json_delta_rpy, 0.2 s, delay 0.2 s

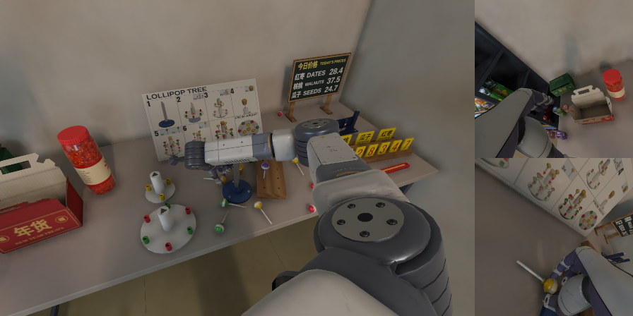R 530 -456 20, -23 -13 -97, 49 -87 0, 12, tips 15 28 124, 15 66 125, 6 44 71, -10 40 64, -21 39 57. L 623 80 547, 0 0 -100, -100 0 0, 96, tips 15 12 123, 21 -106 124, 4 -106 125, -13 -107 122, -28 -104 102. Base. Head -48 42. Camera 106 -63 632, 50 -56 -66, -75 -66 0

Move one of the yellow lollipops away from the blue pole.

{"right": {"position": {"x": 3.0, "y": 12.8, "z": 18.2}, "rotation": {"roll": 0.0, "pitch": 0.1, "yaw": 5.8}, "grip": 0.00, "middle": {"middle_x": 0.1, "middle_y": 0.1, "middle_z": -1.9}, "ring": {"ring_x": 0.1, "ring_y": 0.0, "ring_z": -1.9}, "little": {"little_x": -0.5, "little_y": -0.2, "little_z": -1.6}}}
